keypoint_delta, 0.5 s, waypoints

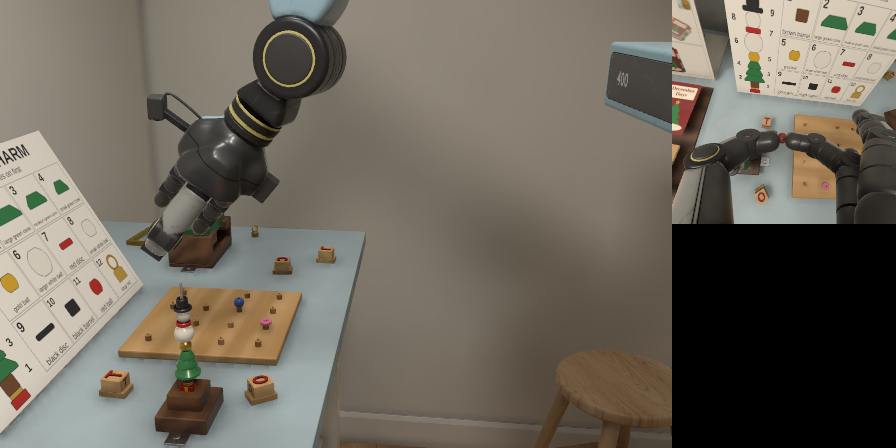R -208 269 758, -62 77 13, 8 -10 99, 6, tips 0 -17 158, 30 97 175, 0 12 160, -30 98 175. Base. Camera 1261, 0 31 95, 100 0 0

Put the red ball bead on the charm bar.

R487489449538525484530527472t500503498i500501500m500495497r500501499 B500500500
